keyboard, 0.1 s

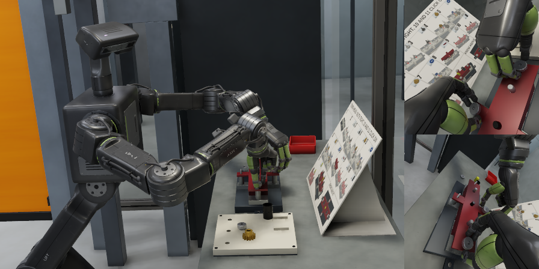R 121 614 1566, 1 100 -1, 31 1 95, 26, tips 16 26 124, 24 68 126, 7 66 125, -10 40 58, -22 40 52. L 182 614 1687, 0 100 1, -79 -1 61, 24, tips 15 -28 124, 24 -68 125, 5 -66 125, -10 -41 57, -22 -41 51. Base. Camera 703, -2 28 96, 100 7 0

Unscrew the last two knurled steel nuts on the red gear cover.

R> e10 little 0 0 2 L> e10 thumb 0 1 0 middle 1 -1 0 ring 0 0 3 little 0 1 2
